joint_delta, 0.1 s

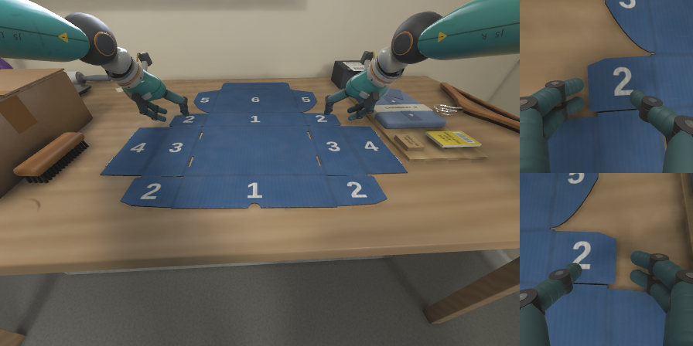R joints 71 36 -68 45 -109 37 -66, 722 -223 786, 57 16 -81, 9 -99 -13, 53, tips 0 -36 145, 12 34 147, -12 34 147. L joints 70 38 -67 47 -107 37 -68, 717 237 785, 56 -17 -81, -10 -99 13, 49, tips 0 34 145, 12 -32 146, -12 -32 146. Torso joints 477. Base. Head 0 42. Camera 192 0 1037, 74 0 -67, 0 -100 0

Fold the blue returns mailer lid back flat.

R485515487545465491551501t500500500i500500500m500500500 L480524493544477488532505t500502500i500497500m500497500 B500500500
